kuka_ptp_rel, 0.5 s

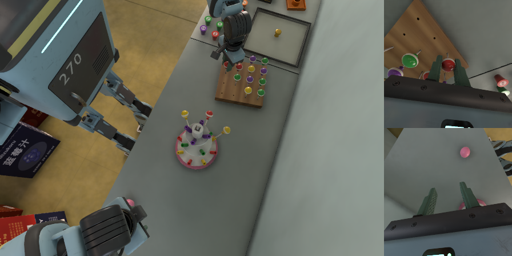R joints 104 68 -94 115 88 -87 -13, 411 -345 1008, 0 -1 -100, -87 49 0, 50. L joints 86 52 -89 98 77 -78 96, 468 297 886, 0 0 -100, -75 66 0, 25. Torso joints 492. Base. Camera 532 -232 1609, -13 29 -95, 93 37 -1

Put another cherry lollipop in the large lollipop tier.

R: PTP_REL {A1 -0.02, A2 -0.03, A3 -0.02, A4 -0.06, A5 0.00, A6 0.02, A7 -0.03}
L: PTP_REL {A1 5.02, A2 0.55, A3 0.55, A4 14.37, A5 -2.00, A6 -4.61, A7 10.81}
L: GRIP(19.4)
